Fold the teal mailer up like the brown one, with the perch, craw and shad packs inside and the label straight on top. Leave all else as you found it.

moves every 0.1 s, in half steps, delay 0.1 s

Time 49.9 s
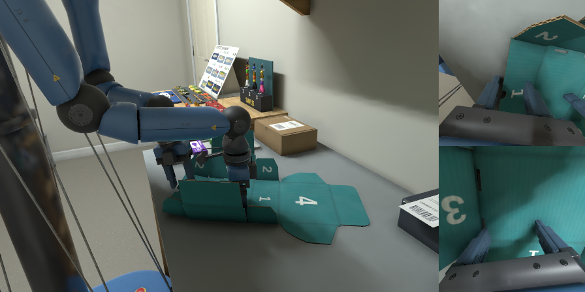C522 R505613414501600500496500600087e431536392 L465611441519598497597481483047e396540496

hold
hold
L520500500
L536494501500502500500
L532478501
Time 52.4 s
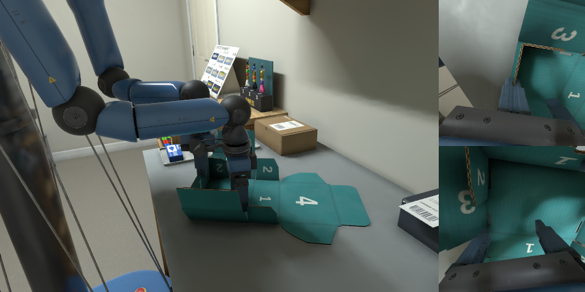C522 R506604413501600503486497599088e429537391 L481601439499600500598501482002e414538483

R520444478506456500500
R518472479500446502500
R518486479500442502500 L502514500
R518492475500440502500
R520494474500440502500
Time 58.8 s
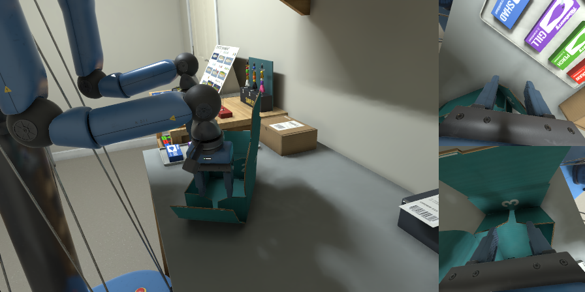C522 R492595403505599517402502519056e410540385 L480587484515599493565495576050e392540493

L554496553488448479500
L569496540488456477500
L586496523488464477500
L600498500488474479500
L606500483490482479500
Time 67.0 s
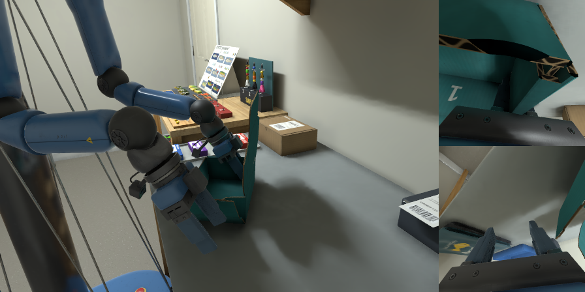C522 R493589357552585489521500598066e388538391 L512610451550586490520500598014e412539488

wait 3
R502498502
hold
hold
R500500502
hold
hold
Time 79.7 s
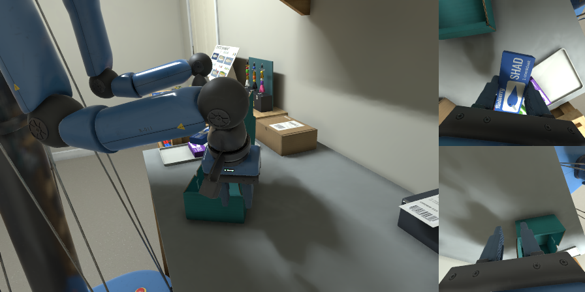C522 R504584375507594534402500520034e424538379 L484589484499600500417499555049e405540492

L559498419500564500500
L537498397498562500500
L512498379498560498500
L495498369500558498500
L487500366500556500500
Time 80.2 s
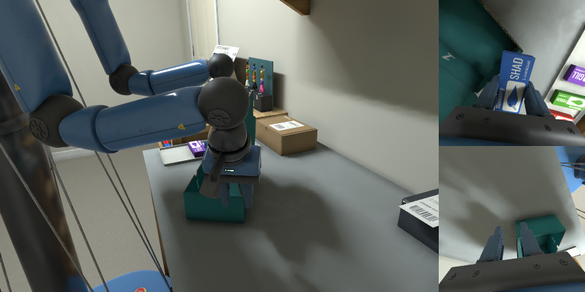C522 R504584375506594534402499520034e424538379 L498588459500600500463500593049e422537485

L487500368498556500500
L489500367498556500500
L490500377498552500500
L494500423498532500500
L498500476
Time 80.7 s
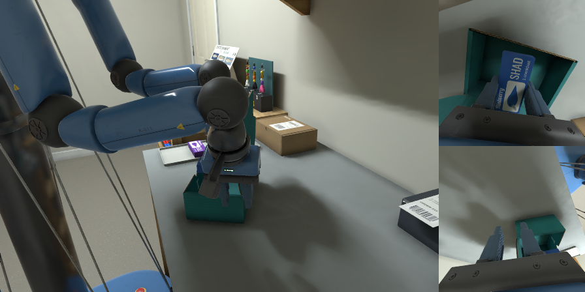C522 R504584375506594534402499520034e424538379 L494588420500600501519499598049e431531469

hold
hold
hold
L500538500
L500578500
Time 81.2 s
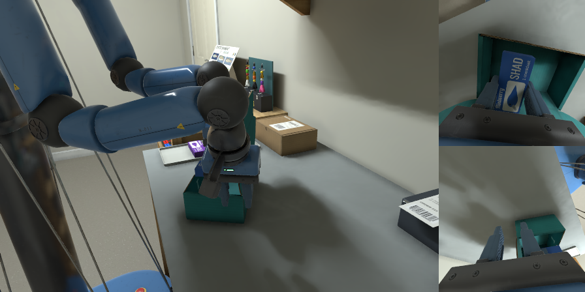C522 R504584376507594534402500520034e424538379 L494589420500600500520500598049e431531469

L500592500
L500584500
L500562500
L500538500500500500509
L498516502
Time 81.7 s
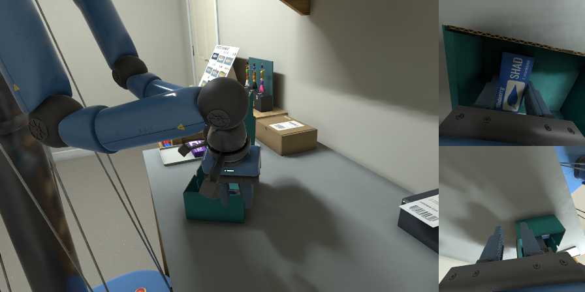C522 R504584375506594534402500520034e424538379 L494610420500600500520500598049e433530467

hold
hold
hold
L502500500
hold
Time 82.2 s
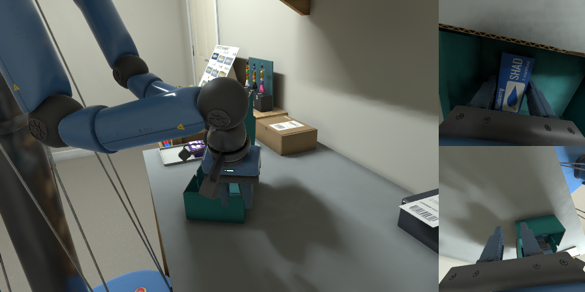C522 R504584375506594534402499520034e424538379 L494612420500600500520500598058e434529466

hold
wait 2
L500446500
L500394504500498500512
L500392526500488500500
L501418556500476500500
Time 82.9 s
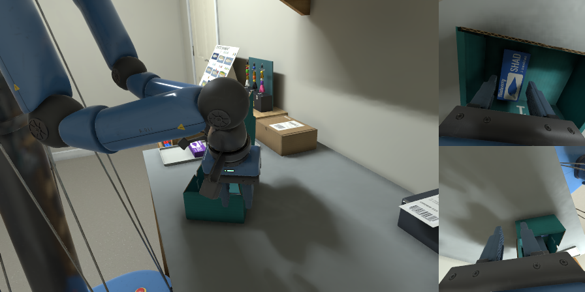C522 R504584375506594534402499520034e424538379 L495597421500600500518500598058e430532470

L505456591500462500500
L509486615500450502500
L510500627502444502500
L509500629502442500500
L508500627502444500500
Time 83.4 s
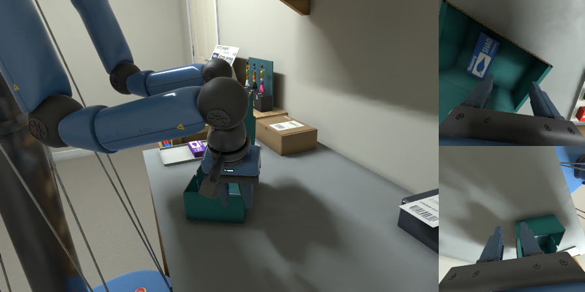C522 R504584375506594534402500520034e424538379 L496589445500600500481500598070e425536480

L508500623500444500500
L505500615500442500500
L499502604502442500500
L495504590502440500500
L489504579502440500500
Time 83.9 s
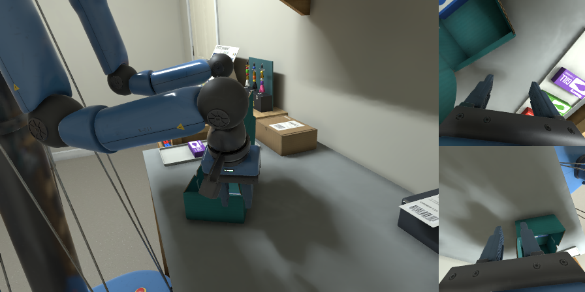C522 R504584375507594534402500520034e424538379 L498589477500600499433501574070e419538490

L488504573502440500500
L488504571502440500500
L488504571500440500500
L488504573500440500500
L488504573502440500500
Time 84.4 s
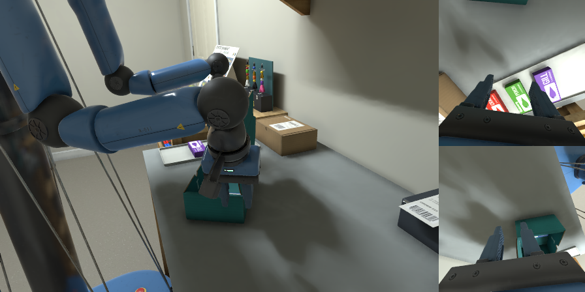C522 R504584375507594534402500520034e424538379 L495591498500600499403500525070e415539494

L490502571502440500500
L488502571500440500500
L488504567500444500500
L493502542500466500500
hold
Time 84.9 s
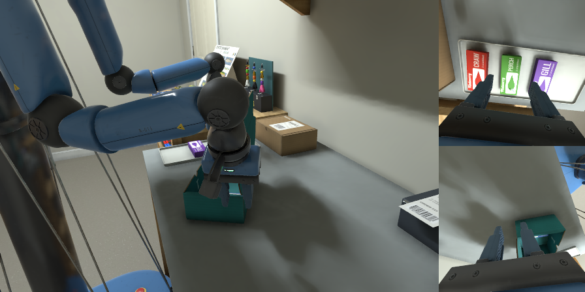C522 R504584375506594534402500520034e424538379 L492592517500600500405500469070e414539497

L500500500
hold
hold
hold
L502530502
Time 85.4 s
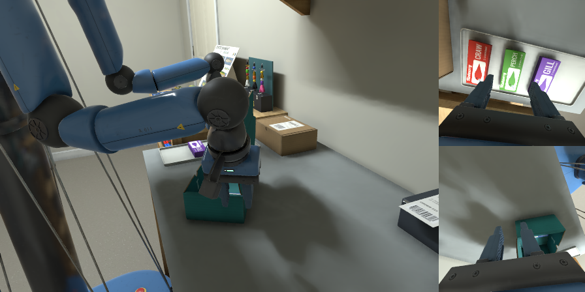C522 R504584375506594534402500520034e424538379 L492592519500600500406500465070e415539497

L505562506
L505574506500502500500
L502570502
L500554500
L500534500
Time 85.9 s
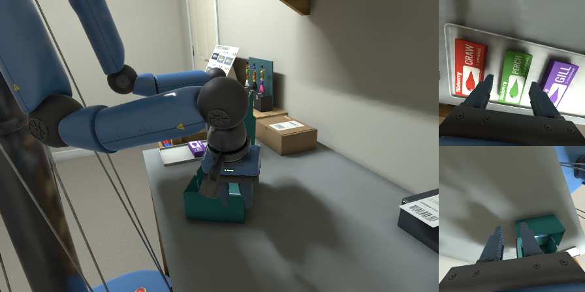C522 R504584375506594534402500520034e424538379 L492608520500600500406500466070e416538498

L500516500
hold
hold
L500500500500500500497
L500500500500500500496
hold
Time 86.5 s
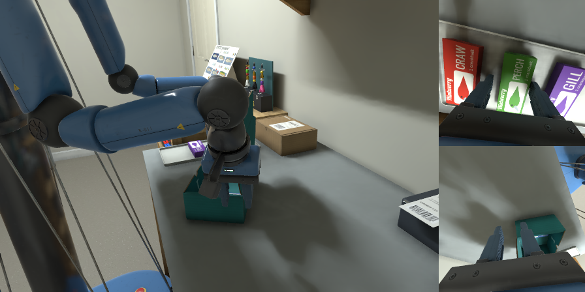C522 R504584375506594534402500520034e424538379 L492612520500600500406500466070e417538498

hold
L498498500500500500497
hold
L500500500500500500497
hold
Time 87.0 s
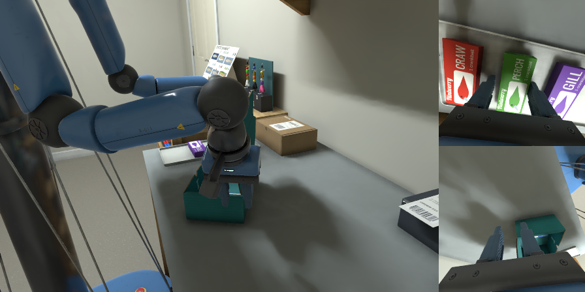C522 R504584375506594534402500520034e424538379 L492611520500600500406500466063e417538498

L500500500500500500497
hold
L500500500500500500497
hold
L500498500500500500497
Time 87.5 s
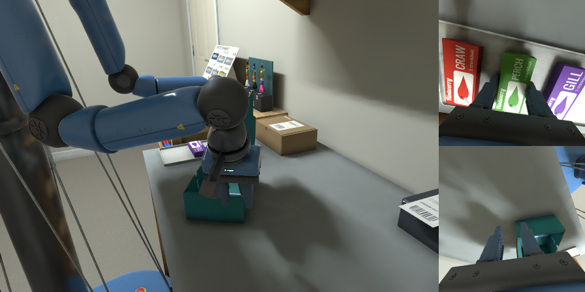C522 R504584375506594534402500520034e424538379 L492612520500600500406500466054e417538498

hold
L500500500500500500497
hold
hold
L498500500500500500497
hold
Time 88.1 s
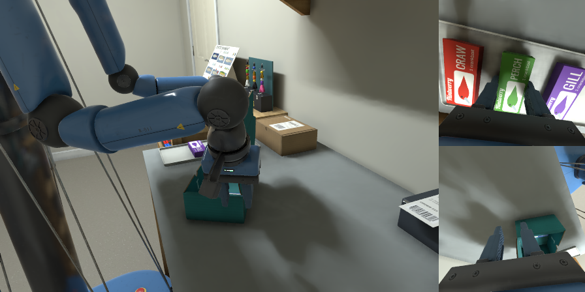C522 R504584375507594534402500520034e424538379 L493611520500600500406500466049e417538498

hold
L500500500
L500490500
L500444500
L502398496500502500500
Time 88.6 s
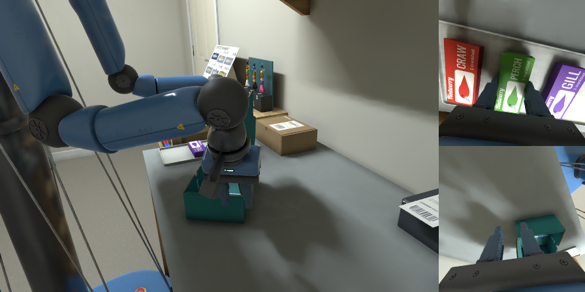C522 R504584375506594534402499520034e424538379 L492609520500600500406500466049e417538498

L504398476500518500500
L506424454500536500500
L507458436500550502500
L510482427500560502500
L512492425500564500500
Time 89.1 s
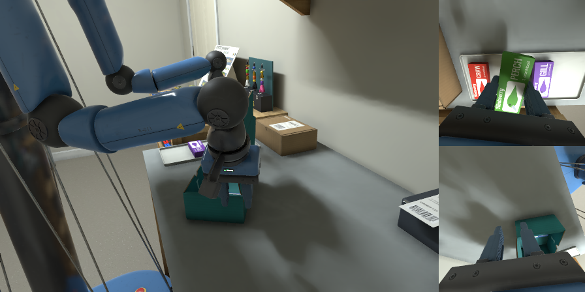C522 R503584375506594534402500520034e424538379 L494589507500600500400500501049e415539495

L512496423500564500500
L511496421500564500500
L509496420498562500500
L508496422498562500500
L508496422500564500500
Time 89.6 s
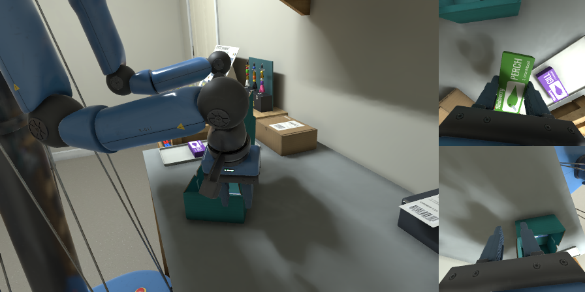C522 R504584375506594534402500520034e424538379 L497588487500600500415500553049e417538492

L509498416500564500500
L505498412498564500500
L502498408498562500500
L500500404498562500500
L498500402498564500500
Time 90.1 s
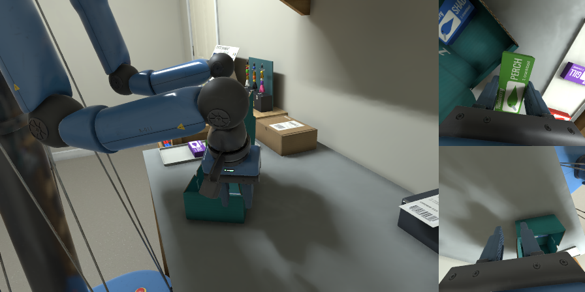C522 R504584375506594534402499520034e424538379 L498588463500600500462500592049e421537487

L496500401500564500500
L498500402500562500500
L498500407498558500500
L499500444498536500500
L499500482
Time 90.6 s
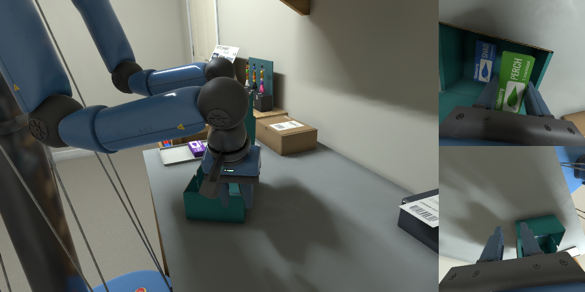C522 R504584375506594534402499520034e424538379 L498588437500600500518500598049e428534477

hold
hold
hold
L500498502500500500500
L500520500
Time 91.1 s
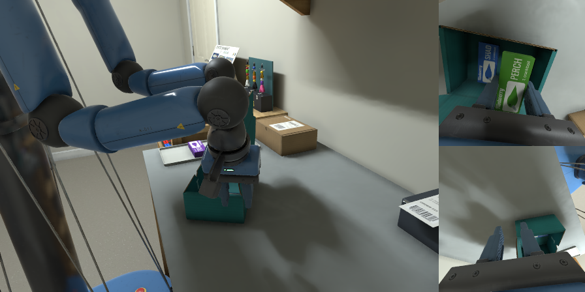C522 R504584375506594534402500520034e424538379 L498588437500600500520500598049e428534476

L500558500
L500582500
L500588500
L500574500
L498550502
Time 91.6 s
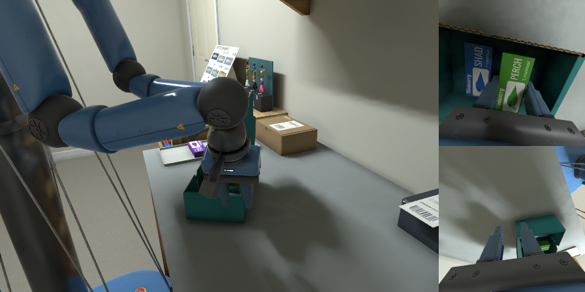C522 R504584375506594534402500520034e424538379 L498608437500600500520500598049e430533475

L498526500500500500509
L500510500
hold
hold
hold
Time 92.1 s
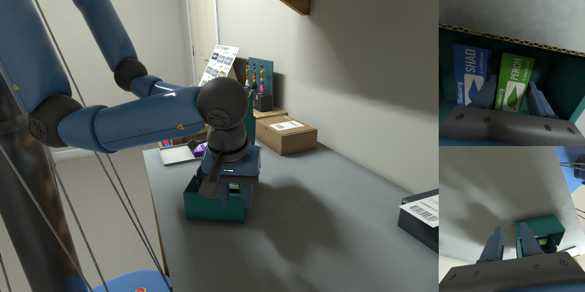C522 R503584375507594534402500520034e424538379 L498612437500600500520500598058e431533475

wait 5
L498498500
hold
hold
hold
L500442498
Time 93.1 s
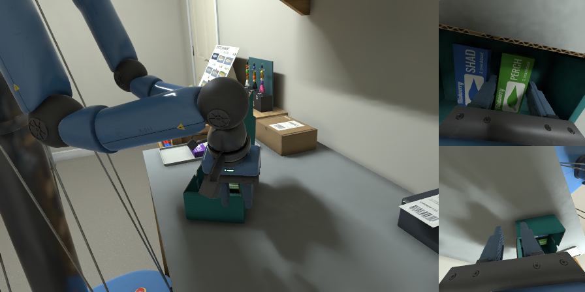C522 R504584375506594534402500520034e424538379 L497612437500600500520500598058e430533475

L502390502500498500512
L500394524500486500500
L498422548500472500500
L500458574500456500500
L502486595500442500500
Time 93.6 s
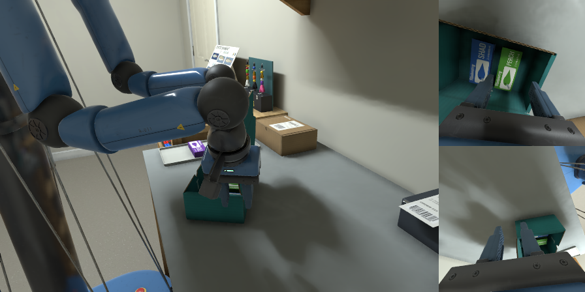C522 R503584375507594534402500520034e424538379 L498590444501600500505500600070e425536481

L502500602500436502500
L502500602500436502500
L504500601502438500500
L506500599502438500500
L514502595502436500500
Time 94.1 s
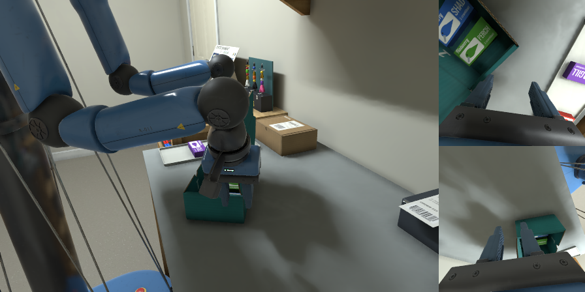C522 R504584375506594534402500520034e424538379 L499589469500600499453501588070e421537488

L521504592502438500500
L525504592502438500500
L525504590500438500500
L525504590500438500500
L525504590502438500500
